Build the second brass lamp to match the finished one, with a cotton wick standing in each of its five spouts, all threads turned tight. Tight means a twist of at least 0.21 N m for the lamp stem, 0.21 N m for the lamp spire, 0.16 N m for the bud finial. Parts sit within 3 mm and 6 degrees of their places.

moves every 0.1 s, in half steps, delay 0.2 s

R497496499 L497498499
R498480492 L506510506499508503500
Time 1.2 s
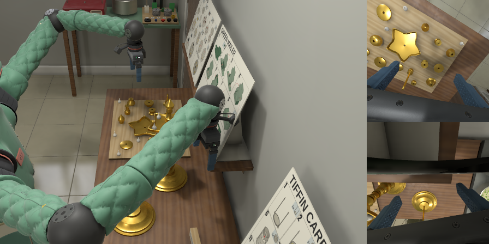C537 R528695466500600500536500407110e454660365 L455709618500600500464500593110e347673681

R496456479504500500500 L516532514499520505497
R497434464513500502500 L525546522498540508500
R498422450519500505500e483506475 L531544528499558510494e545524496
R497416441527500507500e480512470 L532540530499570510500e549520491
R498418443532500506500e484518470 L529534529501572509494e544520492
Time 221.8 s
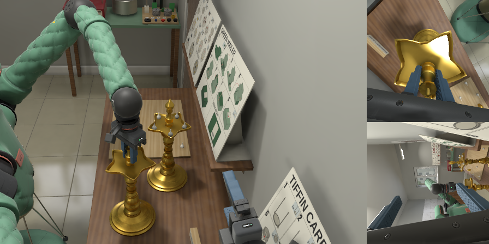C537 R533638377479493598514599510110e432698331 L469699464500600500439500579026e413626577

L498496501498602501500e552568508
L498498501498604501500
L498498501500606500500e550568502
L498498501500606500500
L497498499501606502500e543564497
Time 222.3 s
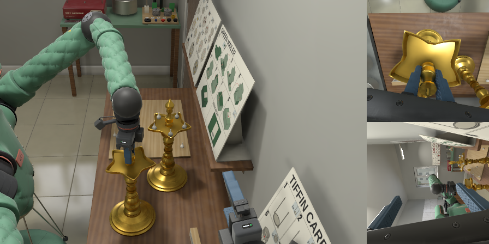C537 R533638377479493598514599510110e432698331 L469699464500600500531500595026e424641583

L498498501501606502500
L497498499498602501500e537560491
L498498501498604501500
L498498501500604500500e533558489
L498498501500606500500
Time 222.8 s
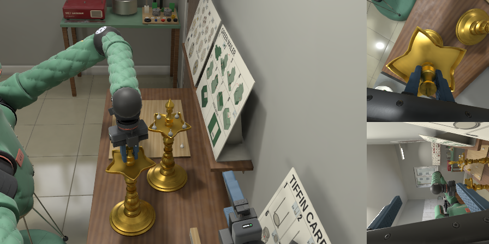C537 R533638377479493598514599510110e432698331 L469699464500600500593500536026e431653585

L497498499500604500500e528554485
L497498499501606502500
L497498499501602502500e525552483
L497496499499606503500
L497496499499604503500e518540484
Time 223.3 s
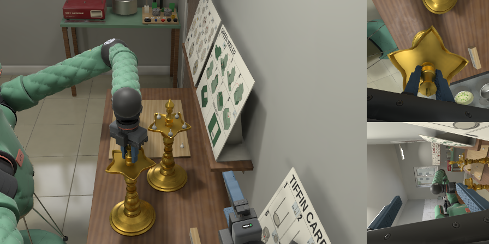C537 R533638377479493598514599510110e432698331 L469699464500600500577500436026e439668584

L498496501500590500500e503500489
L497496499500578500500e491472494
L498496501500574500500e491474494
L498496501500566500500
L498496501500542500500
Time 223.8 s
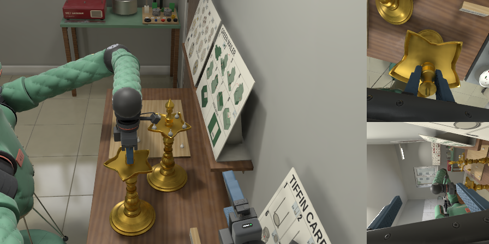C537 R533638377479493598514599510110e432698331 L469699464500600500504500400026e438667584

hold
hold
hold
L497496502500500500500
hold
hold
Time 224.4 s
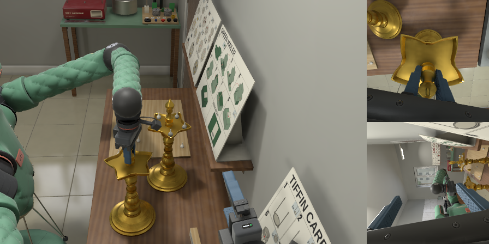C537 R533638377479493598514599510110e432698331 L469699464500600500479500402026e439669584

hold
L497496502500500500515
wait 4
L497498499
hold
hold
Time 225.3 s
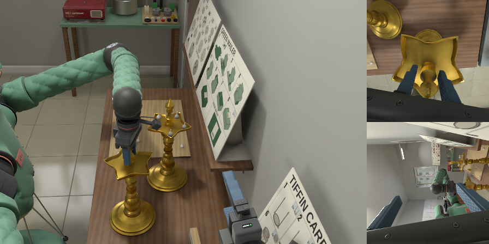C537 R533638377479493598514599510110e432698331 L469699464500600500479500402041e439669584

hold
L483470506500502500500
L463448513e480456503
L436454525500498500500e465436524
L412474540500496500500e468458543
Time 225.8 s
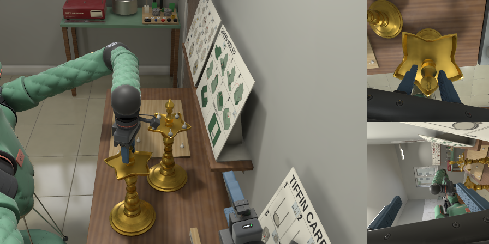C537 R534638377479493598514599510110e432698331 L468696464500600500478500402041e439668584

L412502559500492500500e478492560
L427524573498488501496e483512571
L445540587498484501500e482524581
L466548594501484502492e479532585
L482550598501482502500e477536585
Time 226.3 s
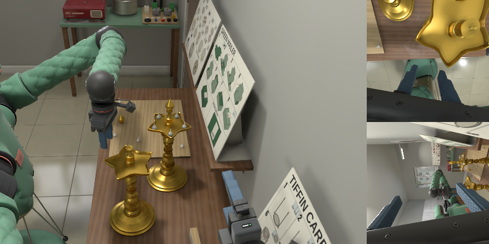C537 R533638377479493598514599510110e432698331 L448695478500600500485500401039e429658600

L494550597500480500495e475542586
L501550598500478500500e473544582
L508550598501478502495e470542577
L514546597501478502500e466542575
L520546598500478500497e463544574
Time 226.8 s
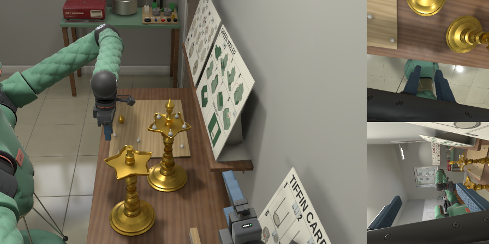C537 R533638377479493598514599510110e432698331 L446710507500600500506500400023e419668630

L523546599500478500500e461544571
L522546597500478500500e459542567
L522546594502478499500e459540560
L522548594502478499500e460544557
L521550595502480499500e458544554
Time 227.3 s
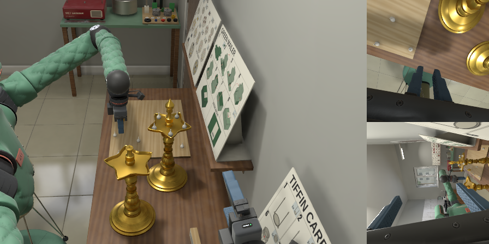C537 R533638377479493598514599510110e432698331 L452722531500600499525500403020e408677647

L521554595500480500497e455546553
L520556591500482500500e460546546
L521560588502484499500e462546542
L520568582502486499500e466550537
L518570568500488500500e476548526
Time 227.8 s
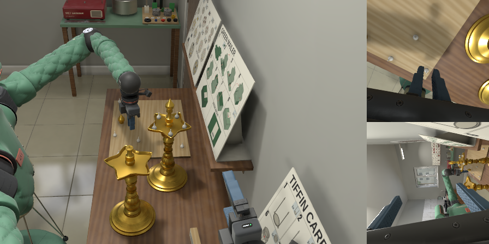C537 R533638377479493598514599510110e432698331 L459740558500600500543500410017e392690665

L515566547500492500500e487540517
L509554527
L504530510501498497500
hold
hold
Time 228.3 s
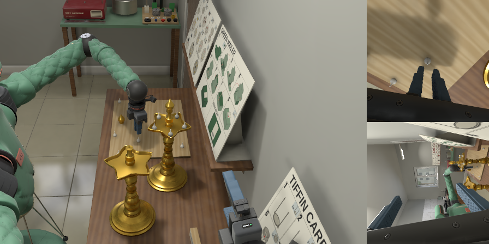C537 R533638377479493598514599510110e432698331 L463755569500600500549500413017e387699670

L497496502500500500500
L498500504
L499516503
L499532503
L498536501
